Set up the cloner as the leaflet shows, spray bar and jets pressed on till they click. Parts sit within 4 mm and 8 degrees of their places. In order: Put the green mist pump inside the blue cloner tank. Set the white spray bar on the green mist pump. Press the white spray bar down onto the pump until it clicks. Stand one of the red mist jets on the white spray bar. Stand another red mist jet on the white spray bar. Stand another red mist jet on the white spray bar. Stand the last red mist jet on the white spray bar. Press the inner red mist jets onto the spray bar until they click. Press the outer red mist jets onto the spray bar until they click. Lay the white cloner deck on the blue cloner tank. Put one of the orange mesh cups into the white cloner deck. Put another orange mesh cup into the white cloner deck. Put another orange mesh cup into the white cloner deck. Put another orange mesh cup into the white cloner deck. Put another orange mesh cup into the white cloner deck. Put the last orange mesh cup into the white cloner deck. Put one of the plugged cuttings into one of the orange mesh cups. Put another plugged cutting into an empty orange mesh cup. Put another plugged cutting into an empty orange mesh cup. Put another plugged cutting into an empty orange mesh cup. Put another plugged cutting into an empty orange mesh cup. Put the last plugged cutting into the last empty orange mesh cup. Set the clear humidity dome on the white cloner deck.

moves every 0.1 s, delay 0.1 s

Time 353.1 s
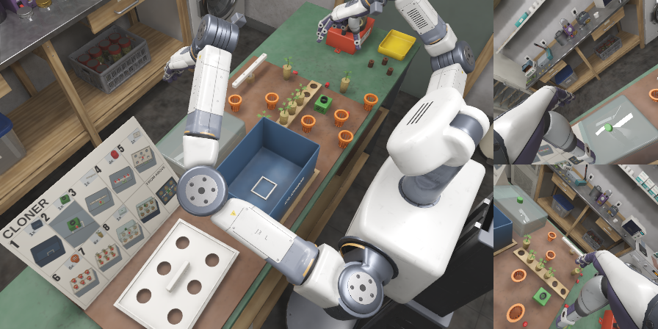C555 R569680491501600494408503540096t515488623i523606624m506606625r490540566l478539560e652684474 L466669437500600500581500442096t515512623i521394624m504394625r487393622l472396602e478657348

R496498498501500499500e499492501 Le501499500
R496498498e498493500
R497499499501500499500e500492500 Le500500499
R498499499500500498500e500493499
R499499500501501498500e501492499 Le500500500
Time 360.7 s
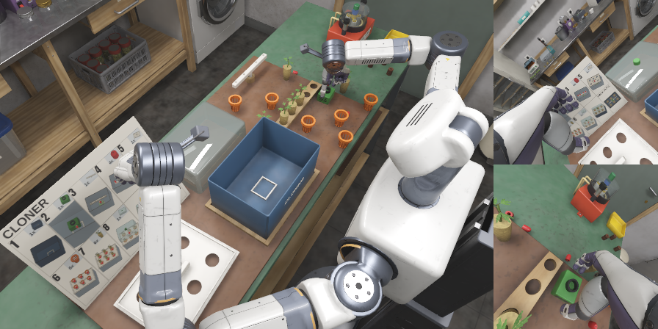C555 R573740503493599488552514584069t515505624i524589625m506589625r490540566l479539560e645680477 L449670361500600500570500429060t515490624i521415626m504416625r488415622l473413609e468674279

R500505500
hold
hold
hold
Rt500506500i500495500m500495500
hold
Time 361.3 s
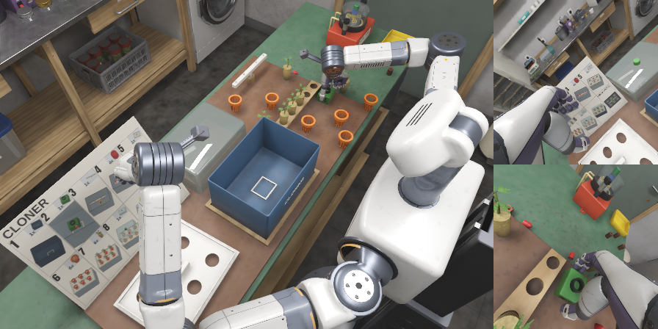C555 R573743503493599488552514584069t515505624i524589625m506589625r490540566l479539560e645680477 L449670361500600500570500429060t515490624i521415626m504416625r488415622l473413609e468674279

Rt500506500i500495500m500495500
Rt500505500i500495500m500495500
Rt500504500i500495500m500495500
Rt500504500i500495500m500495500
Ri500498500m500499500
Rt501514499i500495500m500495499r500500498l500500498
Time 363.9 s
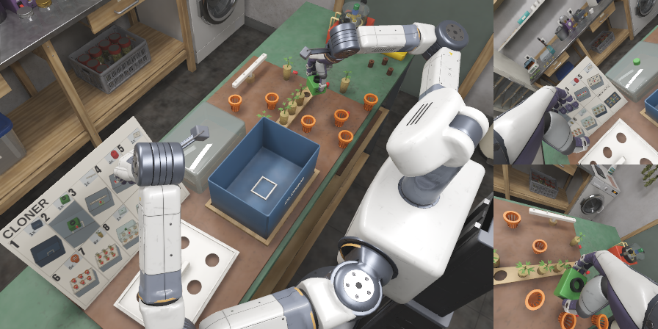C555 R554707476505599487467514593051t515514624i524580625m507580625r490542556l478542551e640671478 L449670361500600500570500429060t515490624i521415626m504416625r488415622l473413609e468674279

R484495473499479500500e491491501
R483495473500479501500
R484494472500479501500
R484494472500479500500
R484494473500479500500
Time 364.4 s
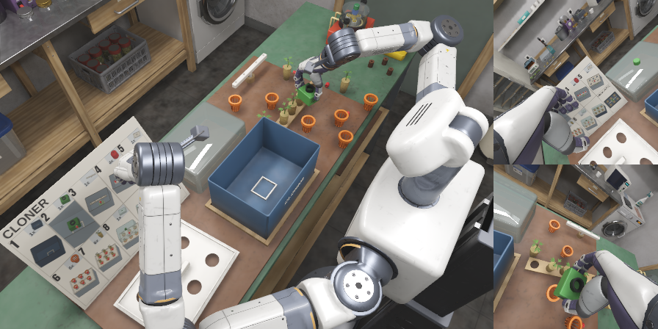C555 R547705464509599489439514578051t515514624i524580625m507580625r490542556l478542551e636668479 L449670361500600500570500429060t515490624i521415626m504416625r488415622l473413609e468674279

R484495473500479500500
R484495473499479501500
R484495473499479500500
R484494473500479500500
R484494473500480500500e481489500
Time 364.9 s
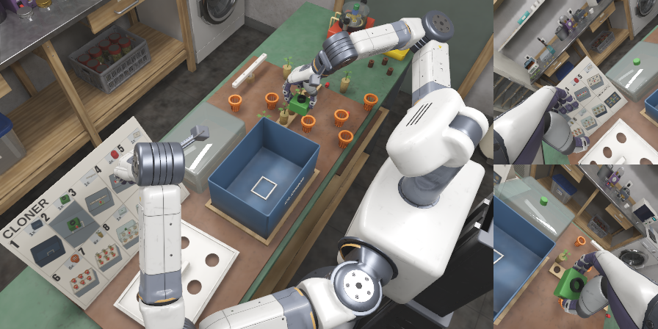C555 R540702451512599493416514552051t515514624i524580625m507580625r490542556l478542551e629665480 L449670361500600500570500429060t515490624i521415626m504416625r488415622l473413609e468674279

R484495472500479500500
R484495472499479500500
R485495473499479501500
R485494473500479501500
R485495473500479500500
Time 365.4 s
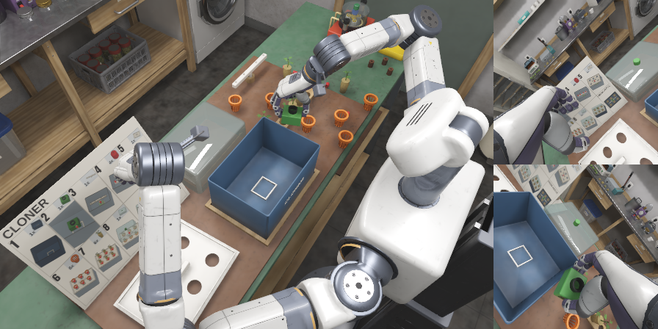C555 R532700438514599497403514519051t515514624i524580625m507580625r490542556l478542551e619661480 L449670361500600500570500429060t515490624i521415626m504416625r488415622l473413609e468674279

R484495472500480500500
R484495473499480500500t503527494i498486498r500501500e475493497
R484495472499479500500
R484494473500479500500
R485495473500479500500
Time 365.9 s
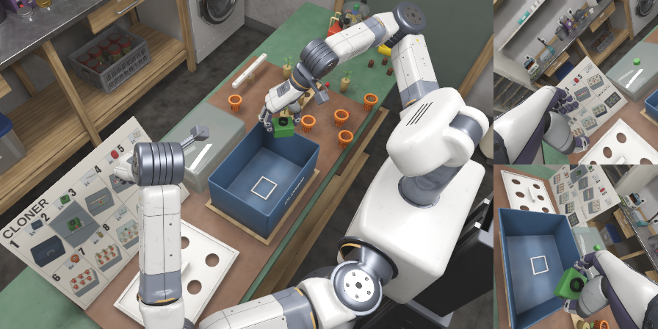C555 R523697423514599503403514481051t516514624i524580625m506580625r490543556l478542551e604658479 L449670361500600500570500429060t515490624i521415626m504416625r488415622l473413609e468674279

R485495473500479501500
R485497473499479501500
R486501474500479500500
R486506475500479500500e472503493
R488514478500479500500e475508494
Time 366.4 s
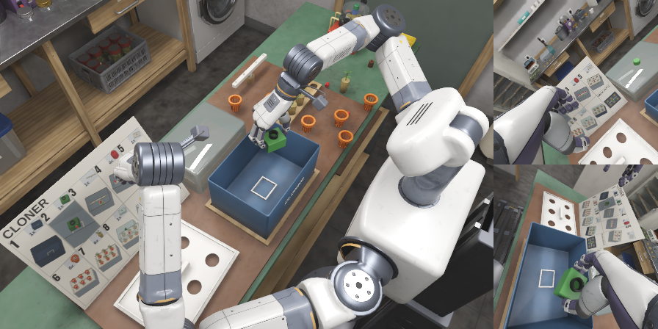C555 R516697411512599508416514448051t516514624i524580625m506580625r490543556l478542551e589659476 L449670361500600500570500429060t515490624i521415626m504416625r488415622l473413609e468674279

R490525482499480500500e478515496
R493538487499480500500e481524499
R496549493500482500500e487529502
R498557497500484500500e491532503
R500558499500487500500t501527495
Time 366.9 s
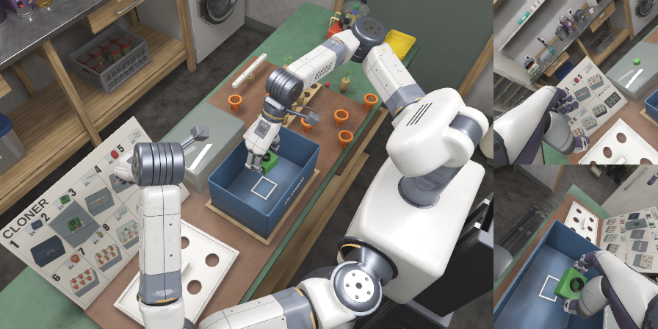C555 R512716405509599511436514424051t517514624i524580625m506580625r490543556l478542551e581670476 L449670361500600500570500429060t515490624i521415626m504416625r488415622l473413609e468674279

R500554499500491501500
R501547499
R501534500
R501518500500500500500
hold
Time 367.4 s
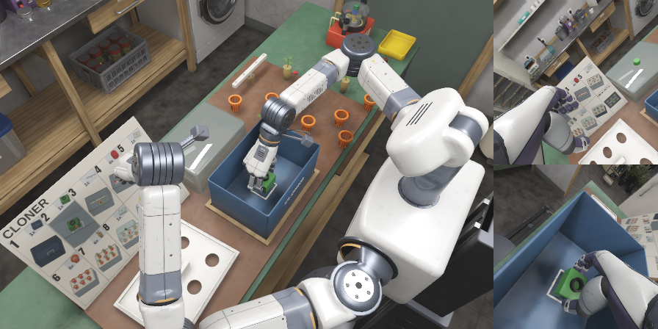C555 R513736405508599512442514419051t516514624i524580625m506580625r490543556l478542551e580680476 L449670361500600500570500429060t515490624i521415626m504416625r488415622l473413609e468674279

hold
hold
R500502500
R500504500500499500500
R500506500
R500506499500499500500
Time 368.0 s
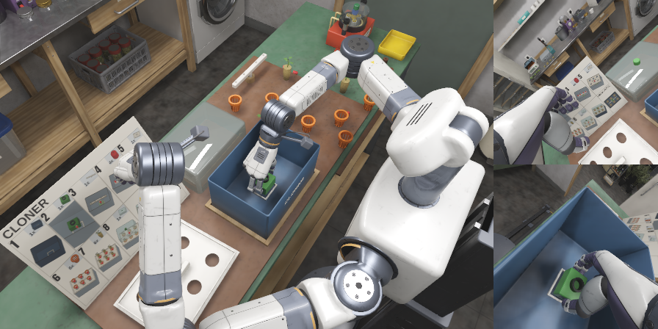C555 R513738405508599512443514419051t516514624i524580625m506580625r490543556l478542551e580682476 L449670361500600500570500429060t515490624i521415626m504416625r488415622l473413609e468674279

R500506499
R500506500t500527494i499486498
R500506500
R500506500
R500506500
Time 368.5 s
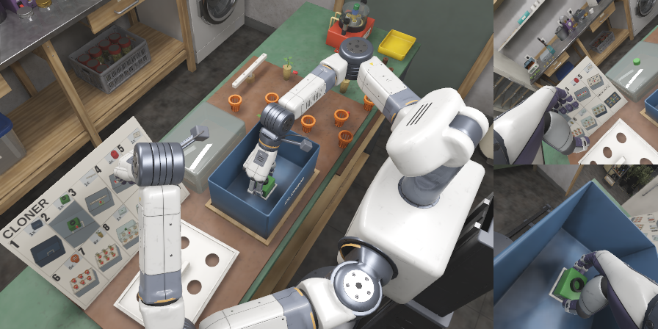C555 R513741405508599512444514419051t515514624i524580625m506580625r490543556l478542551e580683476 L449670361500600500570500429060t515490624i521415626m504416625r488415622l473413609e468674279

R500505500
R500503500
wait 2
Rt502520497i499490499m499490498
Rt500507500i500497500m500496500
Rt500499500i500501500m500501500
Rt500497500i500503500m500503500
Rt500496500i500505500m500505500
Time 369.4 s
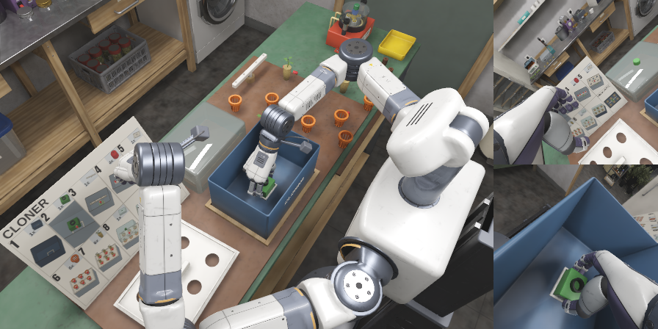C555 R513743405508599512444514419054t515512625i524581625m506581625r490543556l478542551e580685476 L449670361500600500570500429060t515490624i521415626m504416625r488415622l473413609e468674279

R500501500t500490500i500510500m500510500r500498503l500499504
Rt500493500i500506500m500506500r500497504l500499503
Rr500499505l501498505
R500497500t500500499r500499503l500499502e500494501
R500481500t500501500l500500502
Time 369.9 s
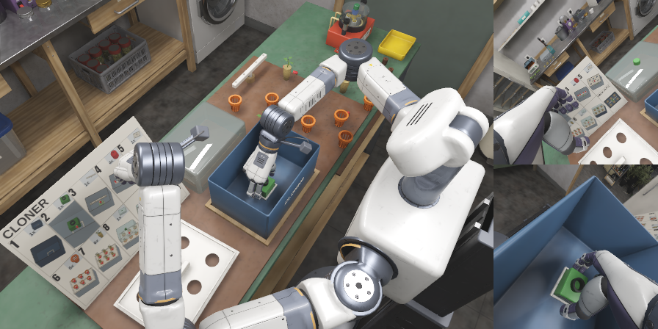C555 R513743405508599512444514419071t515503625i524589625m506589625r490541561l478540555e580684476 L449670361500600500570500429060t515490624i521415626m504416625r488415622l473413609e468674279

R500462500500501500500r500500502l500500502
R500449500500503501500r500500502
R500444500500506501500r500500502
R500441500500508501500r500500502l500500502e505467498
R500440502500510500500r500500502e506464497
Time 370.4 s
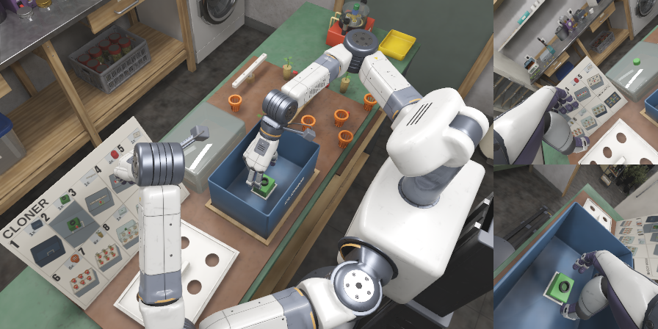C555 R513723405507599511439513422070t515504625i524589625m506589625r490540564l478540557e581672476 L449670361500600500570500429060t515490624i521415626m504416625r488415622l473413609e468674279

R499443509500512501500r500500502l501500501
R498448518499515501500l501499501
R498461532499518501500
R497475544499520502500
R496490554500520502500
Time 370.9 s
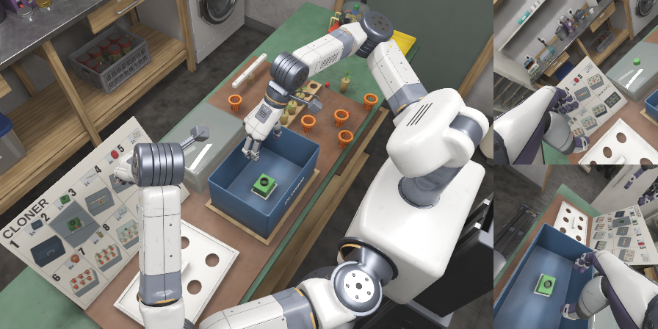C555 R512698413508599509422512439070t515504625i524589625m506589625r490540566l479539560e590662477 L449670360500600500570500429060t515490624i521415626m504416625r488415622l473413609e468674279

R495500558500520502500e531504509
R495509558500519501500e529506508
R495513557500519502500
R495515558500518502500
R495516558500518502500
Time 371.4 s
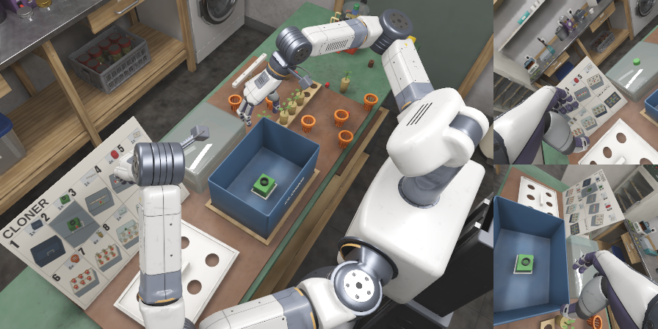C555 R510699438507600506407509464070t515504625i524589625m506589625r490540566l479539560e601665480 L449670361500600500570500429060t515490624i521415626m504416625r488415622l473413609e468674279

R495516558500518502500
R496517557500518502500
R496516557500518502500e512507502
R496516557500518502500e508504501
R495515557501518502500
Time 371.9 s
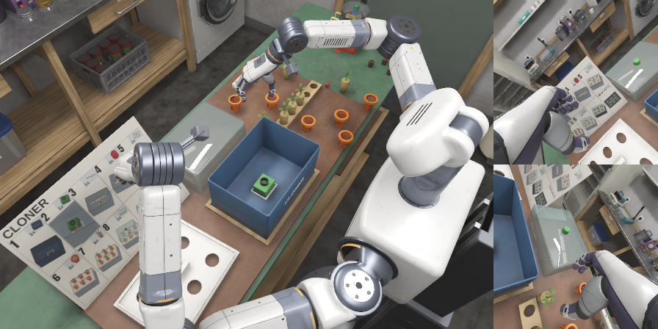C555 R508708469505600502400505497070t515504625i524589625m506589625r490540566l479539560e610671482 L449670361500600500570500429060t515490624i521415626m504416625r488415622l473413609e468674279

R495515557501518502500
R495516558500518502500
R496516557500518502500
R496516557500518502500
R496516556500518502500
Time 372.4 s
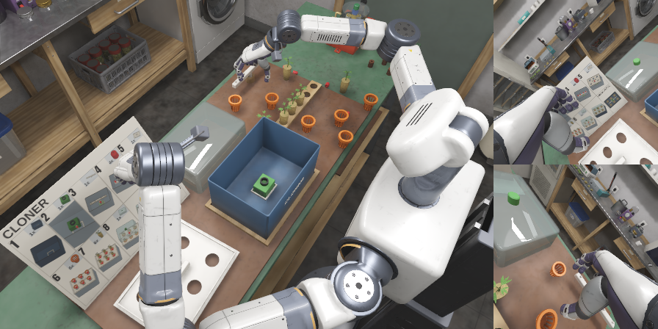C555 R506716497503600501404502527070t515504625i524589625m506589625r490540566l479539560e609674483 L449670361500600500570500429060t515490624i521415626m504416625r488415622l473413609e468674279

R495516557500518502500e487503499
R495517556500518502500
R495521551501516501500
R496525543501514501500
R497519527
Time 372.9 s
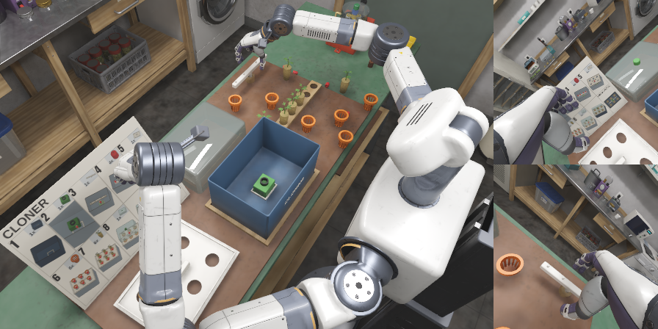C555 R504723521501600500414501552070t515504625i524589625m506589625r490540566l479539560e603677482 L449670361500600500570500429060t515490624i521415626m504416625r488415622l473413609e468674279

hold
hold
hold
R500500499500501500500
R500500500
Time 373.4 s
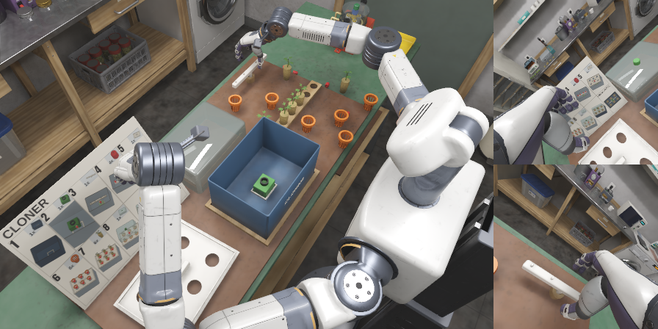C555 R503728528500600500418500557070t515504625i524589625m506589625r490540566l479539560e599679482 L449670361500600500570500429060t515490624i521415626m504416625r488415622l473413609e468674279

hold
hold
R501512500501500502500t500511500i500488500m500488500
R501523500502500503500
R501525500t500511500i500489500m500488500
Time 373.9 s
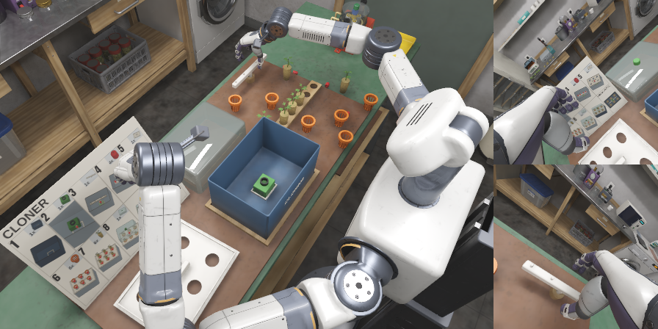C555 R504730528499600501419498558058t515510625i524582626m506583626r490540566l479539560e601681482 L449670360500600500570500429060t515490624i521415626m504416625r488415622l473413609e468674279

R500517500t500510500i500489500m500489500
R500508500t500509500i500495500m500495500
R500503500t500503500i500495500m500495500
Rt500504500
Rt500505499i499495499m500496499
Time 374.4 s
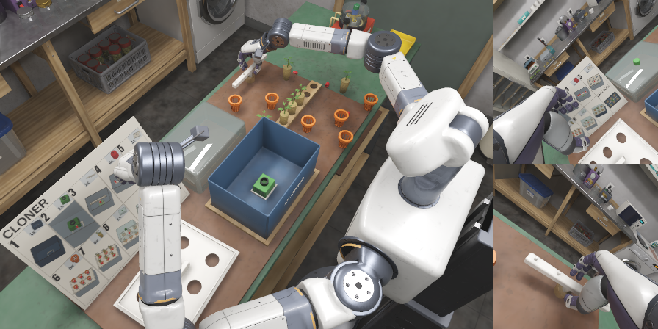C555 R504737528497600502419497558033t515522625i524571626m506570626r490540566l479539560e601683482 L449670361500600500570500429060t515490624i521415626m504416625r488415622l473413609e468674279

Rt500503500i500499500m500499500
Rt500504499i500497499m500497499l500500499
Rt500504500i500496500m500496500l500501500
Rt500504500m500495500
Rt500503500i500497500m500496500
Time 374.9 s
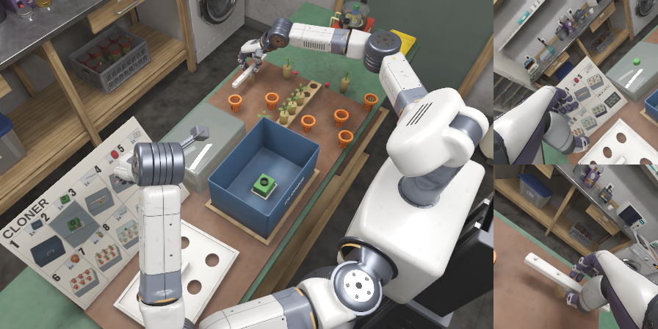C555 R504737528497600502419497558023t515528624i524566625m506566625r490540566l479539559e601683482 L449670361500600500570500429060t515490624i521415626m504416625r488415622l473413609e468674279

Rt500503500i500496500m500496500
Rt500504500i500496500m500496500l500499500
Ri500496500m500496500
Rt500501500i500499500m500499500
Rt501508498i499497499m500497499r500500499l500500499
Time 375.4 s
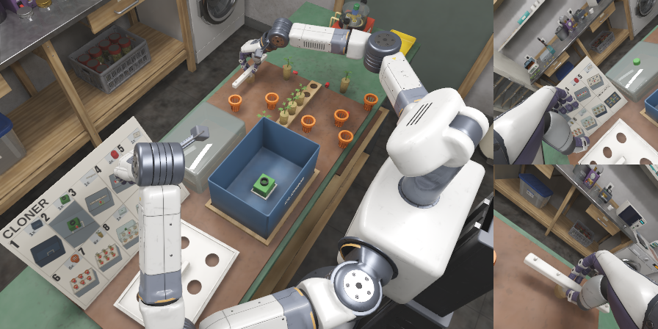C555 R504736528497600502419497558015t515531625i524561625m506561626r490540566l479539560e601683482 L449670361500600500570500429060t515490624i521415626m504416625r488415622l473413609e468674279

Rt501515495i499494498m500494497r500500497l501500497
Rt502517494i499493497m499492496
Rr500500497l501501497
R500491500t501516495i499491498m499491497r500500497l501501497
R501475500i499491498r500500497
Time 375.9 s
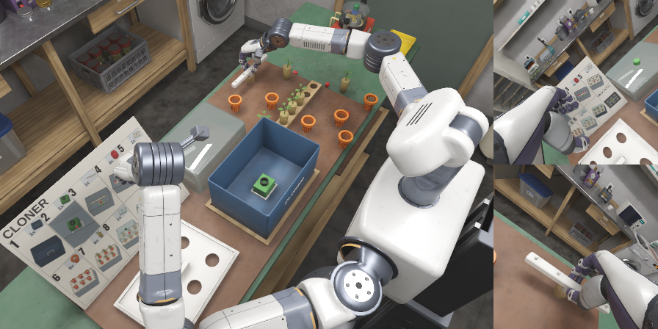C555 R504737528497600502419497558013t515533624i524561625m506560625r490540562l479539556e601683482 L449670361500600500570500429060t515490624i521415626m504416625r488415622l473413609e468674279

R501458499500500501500r500500497l500500498e503481500
R501448498
R501446489m500492496r500501497l500500498
R501453473
R503464457500500499500
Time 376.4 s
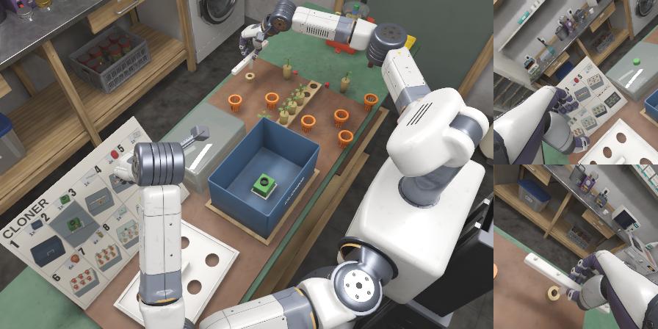C555 R504716526497600502419496558013t515532624i524560625m506560625r491541558l479540553e604674482 L449670361500600500570500429060t515490624i521415626m504416625r488415622l473413609e468674279

R504475447r499501499l500501499
R505482441e516486499
R505486439499500499500
R505487440r500501499l500501499
R504488440
